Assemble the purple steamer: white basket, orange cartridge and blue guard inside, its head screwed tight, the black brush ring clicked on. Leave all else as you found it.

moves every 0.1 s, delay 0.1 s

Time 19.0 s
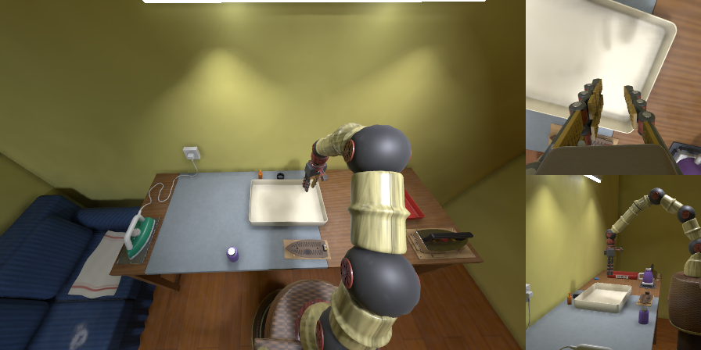C549 R563692400500600502595499531033e556556315

R453503532501502501500
R453503532
R454502533501502501500
R454502533
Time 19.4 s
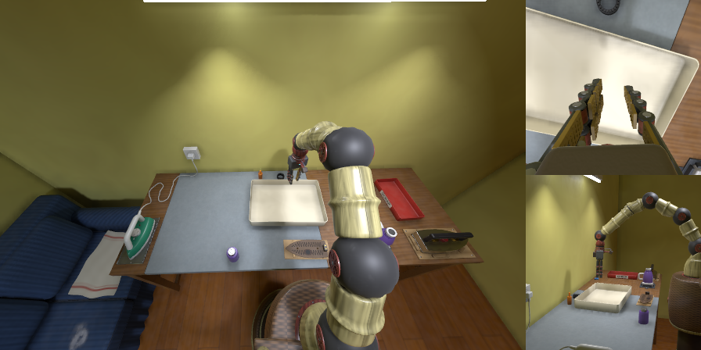C549 R544694414500600502596499529033e547564324

R454502533501502501500
R454503532502502501500
R454503532
R454503532501501501500
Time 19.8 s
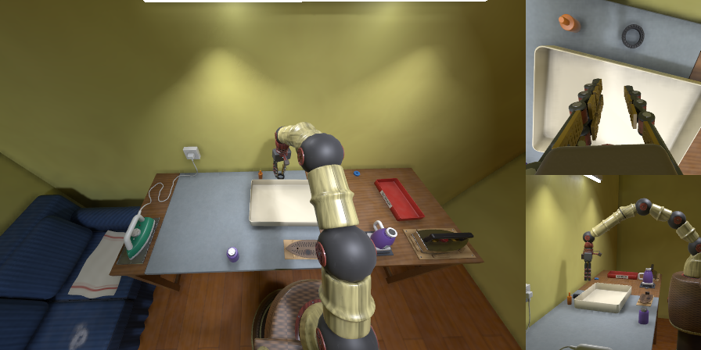C549 R524696428500600503597500526033e538574333

R454502533501502501500
R455505532
R461514528502502500500
R469523522
